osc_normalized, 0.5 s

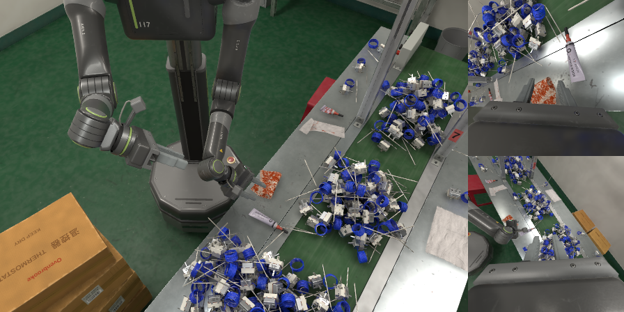R 627 88 477, -6 79 -60, 83 38 41, 25. L 469 291 87, -5 72 -69, 49 -58 -65, 46. Camera 1117 220 1158, -60 -1 -80, -2 100 0

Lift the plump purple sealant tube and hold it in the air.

[0.000, 0.000, 0.000, 0.000, 0.000, 0.000, 0.54, 0.198, 0.101, 0.068, -0.126, -0.566, 0.065, 0.16]
